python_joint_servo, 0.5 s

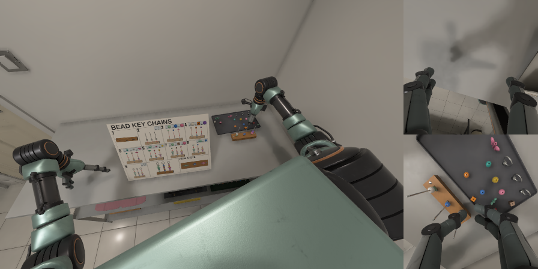R joints 14 49 86 48 -101 48, 465 -519 891, 0 0 -100, 63 -78 0, 12, tips 0 -15 146, 12 14 147, -12 15 147. L joints 23 17 90 17 -113 90, 522 340 876, 0 0 -100, 0 -100 0, 126, tips 0 75 145, 12 -74 147, -12 -74 147. Torso joints 734. Base. Camera 119 -33 1486, 52 -26 -81, -44 -90 0
right.servo_j([0.240, 0.853, 1.500, 0.842, -1.759, 0.839])
right.gripper.move(0.012)
right.move_thumb(0.000, -0.015, 0.146)
right.move_index(0.012, 0.014, 0.147)
right.move_middle(-0.012, 0.015, 0.147)
left.servo_j([0.406, 0.296, 1.570, 0.295, -1.975, 1.570])
left.gripper.move(0.126)
left.move_thumb(0.000, 0.075, 0.145)
left.move_index(0.012, -0.074, 0.147)
left.move_middle(-0.012, -0.074, 0.147)
torso.move(0.734)
base.move(0.000, 0.000, 0.000)

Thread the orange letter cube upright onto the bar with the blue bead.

right.servo_j([0.255, 0.805, 1.445, 0.788, -1.734, 1.672])
right.move_thumb(0.000, -0.016, 0.146)
